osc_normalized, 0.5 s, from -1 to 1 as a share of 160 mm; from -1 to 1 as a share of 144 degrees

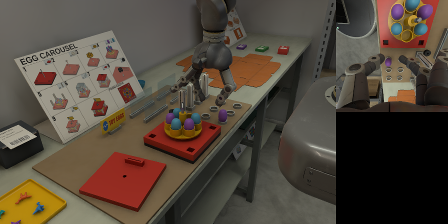R 455 -190 933, 2 0 -100, 100 -1 2, 37, tips 0 -31 176, 30 119 162, 0 29 178, -30 119 162. Base. Camera 87 510 1314, 53 -70 -48, -81 -59 -4

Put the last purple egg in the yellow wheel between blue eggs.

[-0.066, -0.425, -0.214, 0.000, -0.004, 0.100, 0.51, 0.000, 0.000, 0.000, 0.000, 0.006, 0.001, 0.000, 0.000, 0.000, 0.000, 0.016, -0.018, 0.000, 0.000, 0.000]
